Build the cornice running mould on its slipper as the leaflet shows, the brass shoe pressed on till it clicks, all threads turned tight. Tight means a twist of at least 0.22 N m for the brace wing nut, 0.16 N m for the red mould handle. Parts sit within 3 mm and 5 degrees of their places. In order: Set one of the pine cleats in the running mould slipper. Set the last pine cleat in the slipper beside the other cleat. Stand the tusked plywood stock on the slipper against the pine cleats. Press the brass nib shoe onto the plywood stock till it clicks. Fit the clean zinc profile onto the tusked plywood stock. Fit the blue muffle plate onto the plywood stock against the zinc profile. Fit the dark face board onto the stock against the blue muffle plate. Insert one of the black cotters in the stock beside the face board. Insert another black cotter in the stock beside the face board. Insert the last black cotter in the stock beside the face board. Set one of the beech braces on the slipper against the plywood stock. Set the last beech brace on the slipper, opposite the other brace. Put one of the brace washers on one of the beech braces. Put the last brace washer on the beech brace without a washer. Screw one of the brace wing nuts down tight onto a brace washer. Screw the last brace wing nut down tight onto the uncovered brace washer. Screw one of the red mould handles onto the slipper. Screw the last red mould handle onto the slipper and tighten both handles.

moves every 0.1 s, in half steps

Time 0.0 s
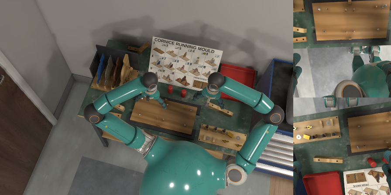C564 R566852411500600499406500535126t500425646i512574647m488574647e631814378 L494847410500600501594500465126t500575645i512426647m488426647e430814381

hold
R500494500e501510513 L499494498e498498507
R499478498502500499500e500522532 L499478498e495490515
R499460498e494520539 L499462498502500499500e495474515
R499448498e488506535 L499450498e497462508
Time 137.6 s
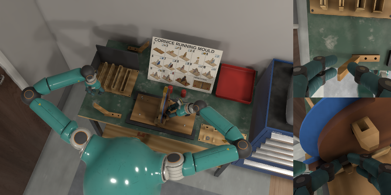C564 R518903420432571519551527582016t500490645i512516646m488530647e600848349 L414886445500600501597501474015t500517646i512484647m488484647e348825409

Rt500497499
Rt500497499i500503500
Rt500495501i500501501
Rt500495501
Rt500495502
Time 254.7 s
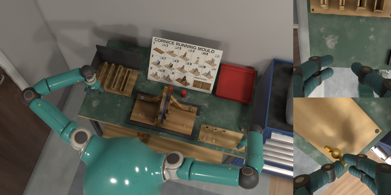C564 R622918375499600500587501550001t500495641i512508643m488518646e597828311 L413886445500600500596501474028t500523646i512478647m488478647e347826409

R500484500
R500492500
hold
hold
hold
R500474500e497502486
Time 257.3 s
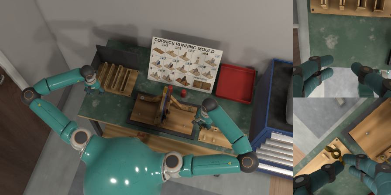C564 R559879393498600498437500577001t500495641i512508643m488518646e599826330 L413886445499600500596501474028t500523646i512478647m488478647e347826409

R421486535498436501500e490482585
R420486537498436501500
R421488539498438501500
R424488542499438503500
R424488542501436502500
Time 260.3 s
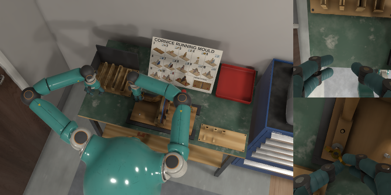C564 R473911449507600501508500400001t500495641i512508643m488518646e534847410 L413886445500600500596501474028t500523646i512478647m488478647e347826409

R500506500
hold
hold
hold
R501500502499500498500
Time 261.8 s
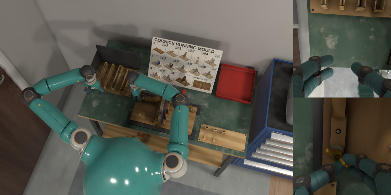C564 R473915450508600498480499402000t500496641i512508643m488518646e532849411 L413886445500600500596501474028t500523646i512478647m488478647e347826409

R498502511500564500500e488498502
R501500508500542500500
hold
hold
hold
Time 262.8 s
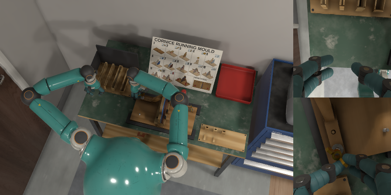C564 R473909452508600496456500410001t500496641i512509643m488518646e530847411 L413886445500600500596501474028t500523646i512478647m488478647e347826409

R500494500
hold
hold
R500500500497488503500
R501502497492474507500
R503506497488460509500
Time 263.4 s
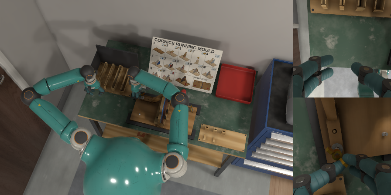C564 R473909451505600493468495405001t500496641i512509643m488518646e531847411 L413886445500600500596501474028t500523646i512478647m488478647e347826409

R502506495487452511500
R502506495487448511500
R505506496487450511500
R503508497489460511500e499506498
R501510497492474507500
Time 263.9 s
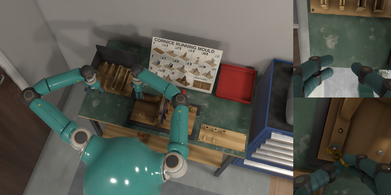C564 R474911450500599483510483402001t500496641i512509643m488518646e531851411 L413886445500600501596501474028t500523646i512478647m488478647e347826409

R499510498497488503500
R499510498
R500504500
hold
hold
R501504502500498500500
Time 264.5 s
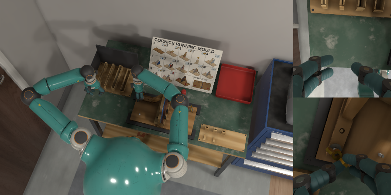C564 R474913450500598482514482403001t500496641i512509643m488518646e531851411 L413886445500600500596501474028t500523646i512478647m488478647e347826409

R501506502
R500508500
R500508500
R500508500
R500508500
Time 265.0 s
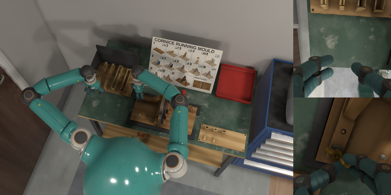C564 R474915450500598482514482403001t500496641i512509643m488518646e531853411 L413886445500600500596501474028t500523646i512478647m488478647e347826409

R500508500
R500508500500506500500
R500506504500530500500
R499502509500554500500
R498502511500568500500
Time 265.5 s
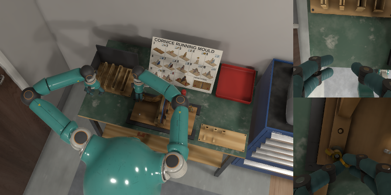C564 R474916450496598482494482402000t500496641i512509643m488518646e532854411 L413886445500600501596501474028t500523646i512478647m488478647e347826409

R500502511500566500500e518498497
R500502506500540500500
hold
R501502502500502500500
hold
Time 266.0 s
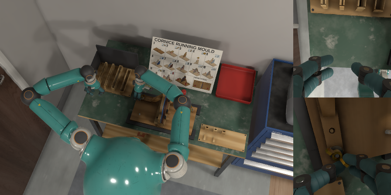C564 R473916452491598484464482409000t500496640i512509643m488518646e534854410 L413886445500600500596501474028t500523646i512478647m488478647e347826409

R500502500502500499500i500496499
R498500501506502498500i500499500
R497498499510504494500t500499500i500501500m500501500
R496498500512504493500t500498500i500502500m500503500
R496498500512504493500t500496500i500503500m500504500
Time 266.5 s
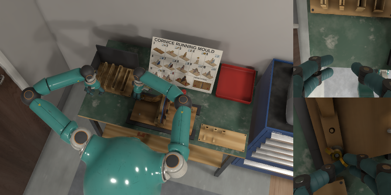C564 R473916452494599491461489409002t500495641i512510643m488519646e535852410 L413886445500600500596501474028t500523646i512478647m488478647e347826409

R496496501510504494500t500496500i500504500m500505500
R499496503510504494500t500484503i500514502m500509500
R501498504509502495500t500483504i500517502m500505500
R503498503507502495500t500485503i500515502m500502500
R507500502t500491502i500505501
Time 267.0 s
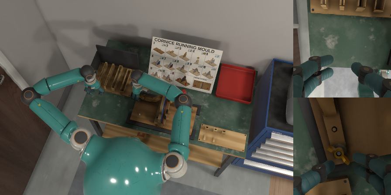C564 R473915453500600500458499409032t500478644i512527645m488527646e535850410 L413886445500600500596501474028t500523646i512478647m488478647e347826409

R511500500i500499501
R516500496
R520500490
R526502477500498500500
R528502461500494500500
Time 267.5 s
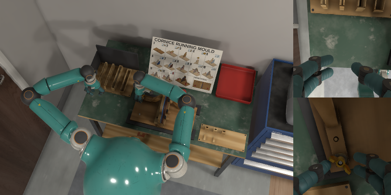C564 R478915450500600500458500409035t500474645i512526646m488526646e541850409 L413886445500600500596500474028t500523646i512478647m488478647e347826409

R514500452500492500500
R497500452499492498500e516492496
R473500463497492499500e491492504
R456500480498492501500
R455500505498492501500t500503500
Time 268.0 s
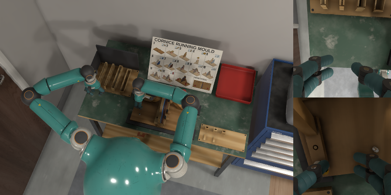C564 R475916440500600500465500406038t500471646i512526646m488526646e543849409 L413886445500600500596501474028t500523646i512478647m488478647e347826409

R461500528500492500500t500503500
R480500544500490500500t500502500
R506500549500492500500
R530500538501492502500t500498500
R546502519501492502500t500496501
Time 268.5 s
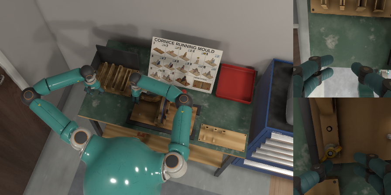C564 R473915449500600499472499404032t500476645i512526646m488526646e537850410 L413886445500600500596500474028t500523646i512478647m488478647e347826409

R549502494500492500500
R541500473500492500500t500496501
R520500458500492500500e536490488
R499500453500494500500
R475500463499494498500
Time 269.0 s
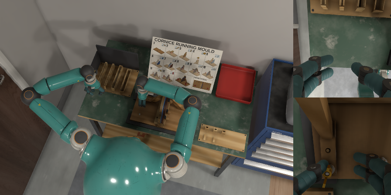C564 R480915443499600500479500402040t500469646i512526646m488526646e547849407 L413886445500600501596500474028t500523646i512478647m488478647e347826409

R459502477499492498500t500504499
R454500503500492500500
R456498525499490503500t500504499
R477498541499490503500
R501500547500492500500
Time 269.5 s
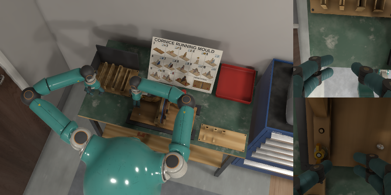C564 R472915445500600499486499401032t500476645i512526646m488526646e538850410 L413886445500600500596501474028t500523646i512478647m488478647e347826409

R528502539502492499500
R544502524502492499500t500496501
R549502498500492500500
R544500475500492500500t500496501
R525500458500492500500e541490489
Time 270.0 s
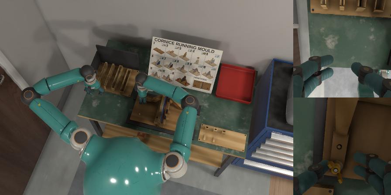C564 R481916448500600500494500400037t500471646i512526646m488526646e545850408 L413886445500600500596500474028t500523646i512478647m488478647e347826409

R502500454500494500500
R477500462500494500500
R459500477498492501500t500503499
R453500501498490501500t500504499
R457500523500490500500t500504499
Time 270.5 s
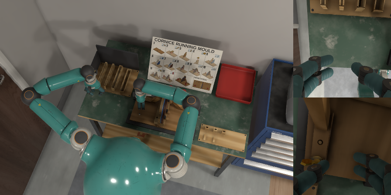C564 R476916441500600500500500400037t500472645i512526646m488526646e544850408 L414886445499600500596501474028t500523646i512478647m488478647e347826409

R475500540500492500500
R497500548500492500500
R525500542500492500500t500497501
R544500526500492500500t500496501
R549500500500492500500t500496501
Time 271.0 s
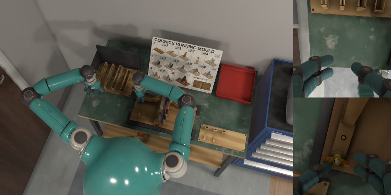C564 R477916450500600499508499400034t500475645i512526646m488526646e541851409 L413886445500600500596501474028t500523646i512478647m488478647e347826409

R545500478500492500500t500496501
R526500462500492500500e544492485
R504502454500492500500e525492493
R479502461500494500500t500503500
R462502474500494500500
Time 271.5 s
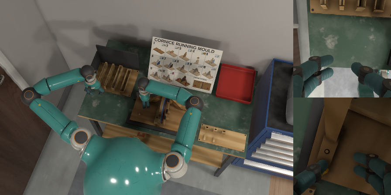C564 R482916441500600500515500401040t500469646i512526646m488526646e549850407 L413886445500600500596501474028t500523646i512478647m488478647e347826409

R454498498500492500500t500505499
R455498522498490501500t500504499
R472498539498490501500t500502499
R495500549500492500500
R522502541502492499500t500497501
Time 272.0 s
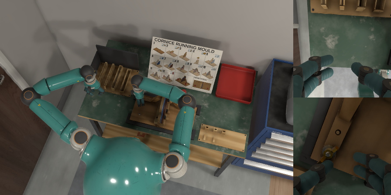C564 R474916447500600499522499403032t500477644i512526646m488526646e540851410 L413886445500600500596501474028t500523646i512478647m488478647e347826409

R538502526500492500500t500495501
R531500514
R515500505t500496501
hold
hold
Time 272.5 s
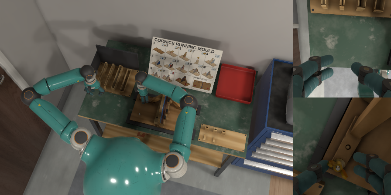C564 R480916450500600499526499403038t500471646i512526646m488526646e542851409 L413886445500600500596500474028t500523646i512478647m488478647e347826409

Rt500498499m500490500
Rt500507499m500493502
Rt500512498m500493502
Rt500516498m500491500
Rt500516498m500489499
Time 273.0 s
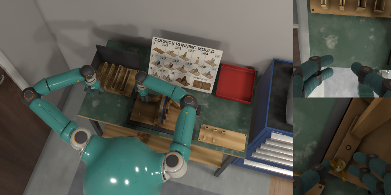C564 R480916451500600499526499403025t500478645i512526646m488516648e542851409 L413886445500600500596500474028t500523646i512478647m488478647e347826409

Rt500515497
Rt500510498
Rt500503498
Rt500496498
Rt500490498
